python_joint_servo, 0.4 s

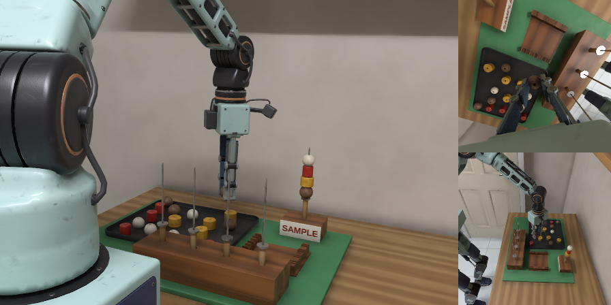R joints -22 44 -28 89 24 54 40, 583 36 976, 0 0 -100, -80 -61 -1, 29. Torso joints 423. Base. Camera -258 -327 1256, 90 39 -22, 40 -92 3
arm.servo_j([-0.388, 0.759, -0.481, 1.546, 0.413, 0.934, 0.692])
arm.gripper.move(0.029)
torso.move(0.423)
base.move(0.000, 0.000, 0.000)

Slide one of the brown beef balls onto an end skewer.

arm.servo_j([-0.323, 0.490, -0.499, 1.752, 0.277, 0.977, 0.397])
arm.gripper.move(0.027)
